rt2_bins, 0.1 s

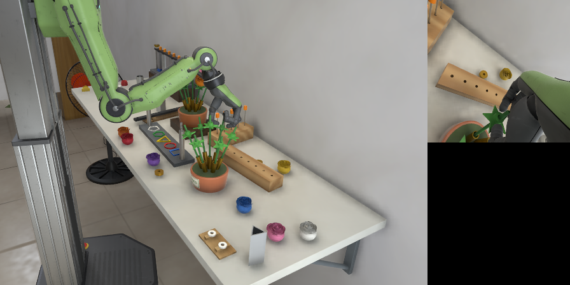R 472 -245 1010, -24 -26 -94, 96 6 -26, 12, tips 17 28 106, 17 67 108, 6 43 74, -10 40 66. Base. Camera 213 -1275 1492, 20 87 -45, 98 -21 2

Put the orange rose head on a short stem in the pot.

0 130 131 135 128 128 130 222 128 128 128 128 128 128 128 128 128 128 128 128 128 128 128
